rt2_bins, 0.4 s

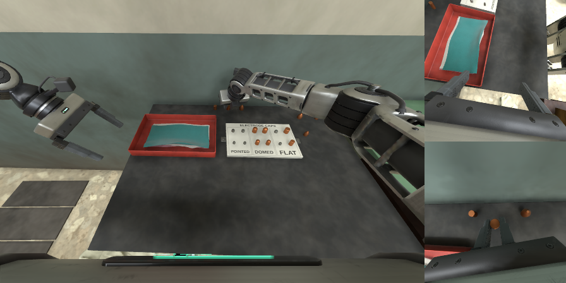R 648 -76 43, 51 9 -85, 18 -98 0, 19. L 369 295 145, -3 -57 -82, -100 6 0, 109. Base. Head 0 52. Camera 115 0 458, 61 0 -79, 0 -100 0

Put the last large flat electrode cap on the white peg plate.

0 115 111 153 128 130 125 255 128 128 128 128 128 128 3 128 128 128 128 128
